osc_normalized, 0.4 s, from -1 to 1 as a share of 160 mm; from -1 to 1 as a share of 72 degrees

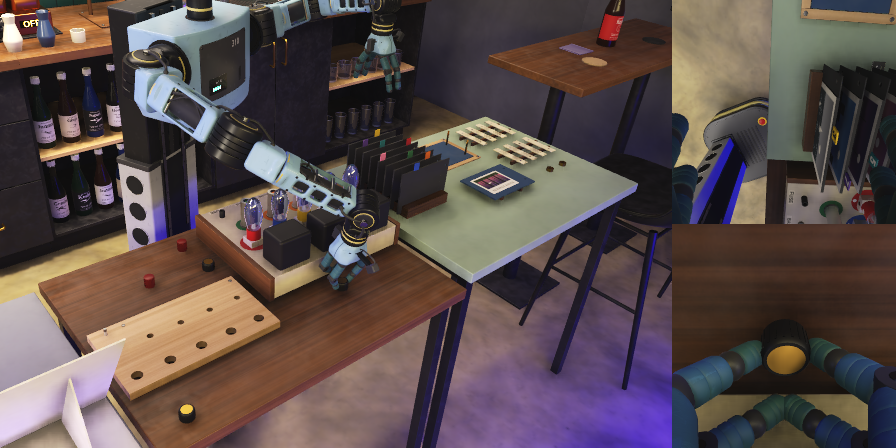R 527 -168 32, -25 11 -96, -42 -91 0, 21, tips 18 -18 130, 19 20 132, -19 5 125, -19 -5 125. L 372 400 305, 0 0 -100, 93 -37 0, 112, tips 19 66 131, 19 -66 131, -19 -66 131, -19 66 131. Base. Camera 971 -1296 952, -32 78 -54, 91 41 7

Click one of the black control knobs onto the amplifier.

[0.111, -0.011, 0.576, 0.001, 0.000, 0.274, 0.89, 0.003, 0.022, -0.012, 0.000, -0.014, -0.041, 0.000, -0.012, -0.010, 0.000, 0.012, -0.014, 0.000, 0.000, 0.000, 0.000, 0.000, 0.000, -1.00, 0.000, 0.000, 0.000, 0.000, 0.000, 0.000, 0.000, 0.000, 0.000, 0.000, 0.000, 0.000, 0.000, 0.000, 0.000]
